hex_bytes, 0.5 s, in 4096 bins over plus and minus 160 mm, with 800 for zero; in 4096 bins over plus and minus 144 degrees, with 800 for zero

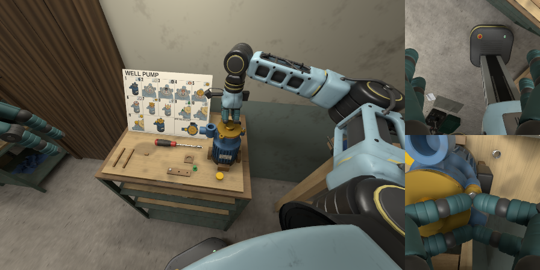R 98 384 413, 0 100 0, 2 0 100, 0, tips 19 -8 109, 19 8 109, -19 6 107, -19 -6 107. L -305 186 123, 0 100 0, 91 0 41, 112, tips 19 66 131, 19 -66 131, -19 -66 131, -19 66 131. Base. Head -24 49. Camera 1391, 0 75 66, 100 0 0

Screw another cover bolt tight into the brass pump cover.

8668C48057FB7FD510E1C80078781980089D83380089282D80076E82D7FF8057FF800800800000800800800800800800800800800800800800800800800800800
